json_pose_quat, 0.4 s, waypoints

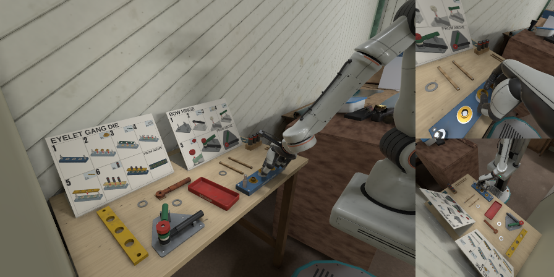R 484 92 43, 35 13 -93, 39 -92 1, 4, tips 24 48 155, 26 83 156, 10 63 94, -14 59 84, -30 57 76. Base. Camera 81 828 546, 66 -64 -39, -71 -71 -2
{"arm": {"position": [0.484, 0.092, 0.043], "rotation": [0.031, -0.962, -0.194, -0.190], "gripper": 0.004, "thumb": [0.024, 0.048, 0.155], "index": [0.026, 0.083, 0.156], "middle": [0.010, 0.063, 0.094], "ring": [-0.014, 0.059, 0.084], "little": [-0.030, 0.057, 0.076]}, "base": [0.000, 0.000, 0.000]}

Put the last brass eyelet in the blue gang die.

{"arm": {"position": [0.483, 0.092, 0.030], "gripper": 0.000, "thumb": [0.024, 0.050, 0.154], "index": [0.026, 0.080, 0.155]}}
